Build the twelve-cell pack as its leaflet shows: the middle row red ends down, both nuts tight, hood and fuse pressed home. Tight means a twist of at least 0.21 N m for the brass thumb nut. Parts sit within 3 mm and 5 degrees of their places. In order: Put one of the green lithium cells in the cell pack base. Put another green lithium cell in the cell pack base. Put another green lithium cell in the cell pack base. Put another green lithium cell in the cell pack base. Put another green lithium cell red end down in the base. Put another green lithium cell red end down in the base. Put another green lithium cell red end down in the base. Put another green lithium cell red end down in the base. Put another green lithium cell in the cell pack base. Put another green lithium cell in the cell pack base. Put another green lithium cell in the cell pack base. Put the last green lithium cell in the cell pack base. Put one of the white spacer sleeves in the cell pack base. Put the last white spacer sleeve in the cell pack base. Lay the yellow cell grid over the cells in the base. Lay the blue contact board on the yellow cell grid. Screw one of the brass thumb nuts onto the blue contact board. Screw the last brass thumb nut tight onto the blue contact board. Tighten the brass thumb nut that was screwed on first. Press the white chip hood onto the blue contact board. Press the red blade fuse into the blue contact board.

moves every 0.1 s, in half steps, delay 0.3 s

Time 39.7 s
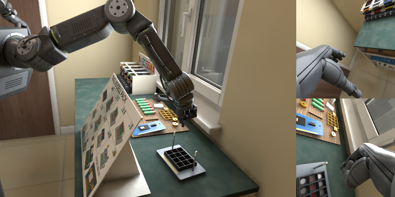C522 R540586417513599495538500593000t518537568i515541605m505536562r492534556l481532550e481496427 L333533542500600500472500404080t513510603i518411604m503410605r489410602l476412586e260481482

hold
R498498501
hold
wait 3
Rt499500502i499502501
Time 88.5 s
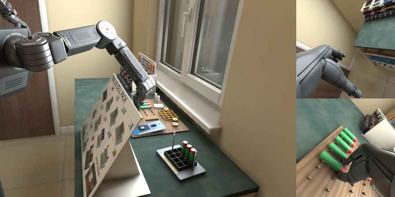C522 R493615502500600500469500595008t512523605i513551606m505536562r492533555l482533550e453518485 L333533542500600500472500404080t513510603i518411604m503410605r489410602l476412586e260481481

hold
hold
hold
hold
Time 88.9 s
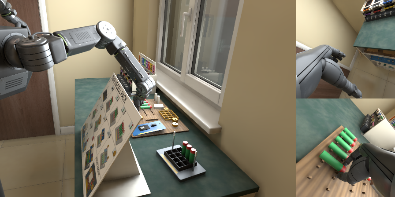C522 R493615502500600500469500595007t512524604i513551605m505536559r492534553l482533547e453518485 L333533542500600500472500404080t513510603i518411604m503410605r489410602l476412586e260481481

R498496499
R498494499
R498492499
R497486497
R495482496
R491474495
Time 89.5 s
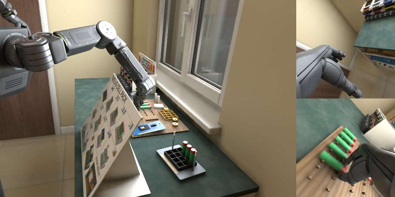C522 R493615502500600500469500595007t512524604i513551605m505536559r492534552l482533547e453518485 L333533542500600500472500404080t513510603i518411604m503410605r489410602l476412586e260481481

R487468494
R481464493
R477464492
R474466490
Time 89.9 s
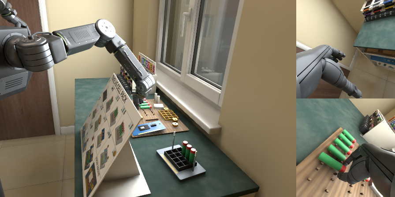C522 R492612502500600500469500595007t512525604i513551605m505536559r492534552l482533547e452516485 L333533542500600500472500404080t513510603i518411604m503410605r489410602l476412586e260481481

R472470488
R468474487
R470476487499500502500e484472499
R477476492497504512500e501468488
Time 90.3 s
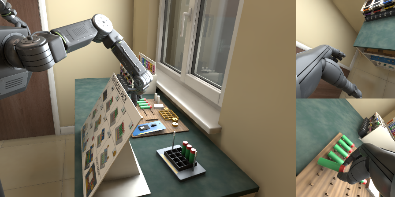C522 R489607501500600500469500595007t513525604i513551605m505536559r492534552l482533547e448511486 L333533542500600500472500404080t513510603i518411604m503410605r489410602l476412586e260481481

R489474495494508521500e522468475
R499472498491512531500e536472467
R504470499490512535500e540482468
R504472499490512535500e538486469
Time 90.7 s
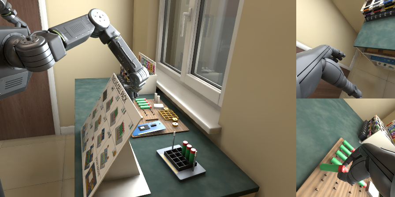C522 R484603499499600500470500595007t513525604i513551605m505536559r492534552l482533547e446506486 L332533542500600500472500404080t513510603i518411604m503410605r489410602l476412586e260481481

R504476499492510529500e532494476
R502484499495508519500t500504499m500500499
R501490498
hold
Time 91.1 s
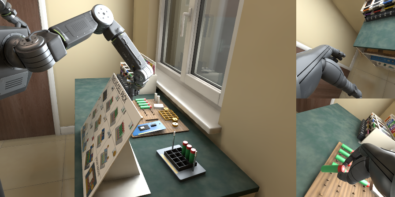C522 R484599499482598496476500597007t513525604i513551605m505536559r492534552l482533547e451502481 L333533542500600500472500404080t513510603i518411604m503410605r489410602l476412586e260481481

hold
hold
R524478490501506496500t500505499i501495499
R549458481502510492500t500506499i501493499m500500499r500501499
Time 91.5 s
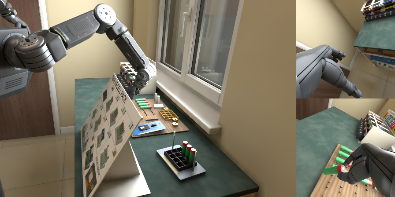C522 R484597499473596494479500598007t512525604i513551605m505537558r492534552l482533547e454501479 L333533542500600500472500404080t513510603i518411604m503410605r489410602l476412586e260481481

R577440464503516488500m500500498l500501499
R590434447502522484500t501507499i501493498r500501498
R591438422503526482500l500500499e525464457
R586448402502528480500t501508498m500501499l500500499e526462451
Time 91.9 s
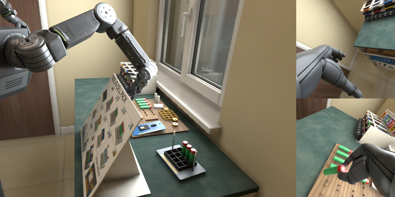C522 R487594498475597495482500598006t512525604i513551605m505536558r492534552l482533547e454500478 L333533542500600500472500404080t513510603i518411604m503410605r489410602l476412586e260481481

R580458388502530480500r499500499l500500499
R576464380500530479500m500500499
R572470377500530479500i501493498m500500499
R569474374498528479500
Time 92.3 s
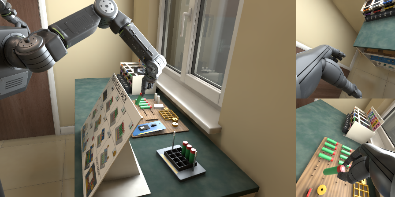C522 R502584488483599499494500600006t512525605i513551605m506537556r492535550l482534545e458494471 L333533542500600500472500404080t513510603i518411604m503410605r489410602l476412586e260481481

R566480369498528479500
R562484368496528478500e534492447
R557490364496528478500
R555494364496528478500
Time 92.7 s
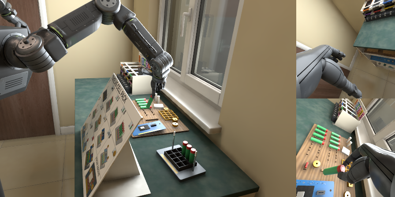C522 R514579469494600502511499599006t512525605i513551606m506537555r491535549l482534545e463491463 L333533542500600500472500404080t513510603i518411604m503410605r489410602l476412586e260481481

R553498365495528480500
R553498365493528479500
R553500372493528479500
R555502378493526481500e532518445
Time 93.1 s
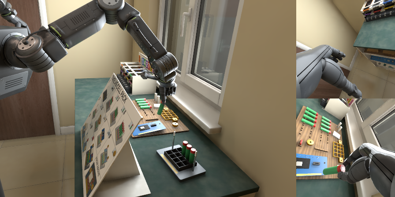C522 R525578448506600500526498597006t512525605i513551606m506537555r491535549l482534545e469490454 L333533542500600500472500404080t513510603i518411604m503410605r489410602l476412586e260481481

R552502396492524483500
R545502415494520486500
R530502444495514488500
R516500471498508493500
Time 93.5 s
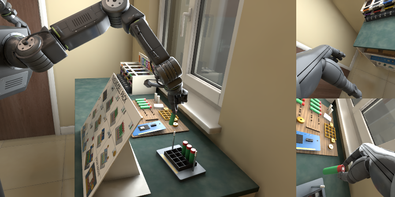C522 R534578427516599496540498592006t512525605i513551606m506537555r491535549l482534545e475493445 L333533542500600500472500404080t513510603i518411604m503410605r489410602l476412586e260481481

hold
hold
hold
hold
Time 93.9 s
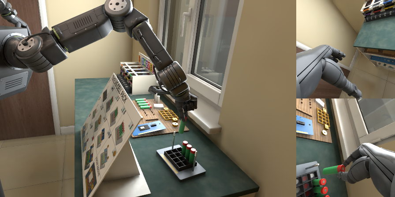C522 R540578417521597492548497588006t512525605i513551606m506537555r491535549l482534545e478495440 L333533541500600500472500404080t513510603i518411604m503410605r489410602l476412586e260481481

R497524497498500493500
R496552499497502489500
R496576499
R496586499500500494500
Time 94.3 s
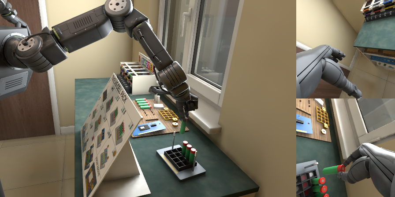C522 R541578416522597491548497587006t512525605i513551606m506537555r491535549l482534545e478495440 L333533542500600500472500404080t513510603i518411604m503410605r489410602l476412586e260481481

R497580497e522536473
R497566497
R497552497
R496542499
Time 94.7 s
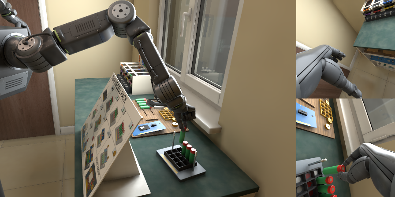C522 R541590416527596490549496587006t512525605i513551606m506537555r491535549l482534545e480500438 L333533542500600500472500404080t513510603i518411604m503410605r489410602l476412586e260481481

R496528499
hold
R498504499
hold
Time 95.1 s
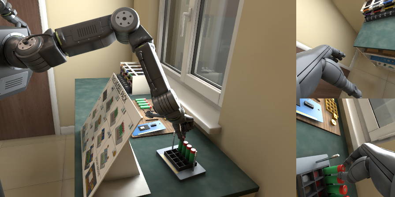C522 R540599416527596490548495587006t512525605i513551606m506537555r491535549l482534545e483505434 L333533541500600500472500404080t513510603i518411604m503410605r489410602l476412586e260481481

hold
Rt501505499i501494498
R497498497t500502500i500498500
Rt500499500i500501500
Rt500499500i500501500
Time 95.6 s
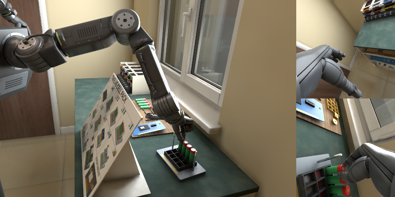C522 R540601416527596490548495587006t512525605i513551606m506537555r491535549l482534545e484506434 L333533542500600500472500404080t513510603i518411604m503410605r489410602l476412586e260481482

Rt500498500i500502500
Rt500498500i500502500
Rt500496500i500505500m500500501r500500501l500500501
Rm500501503r500499502l500499502
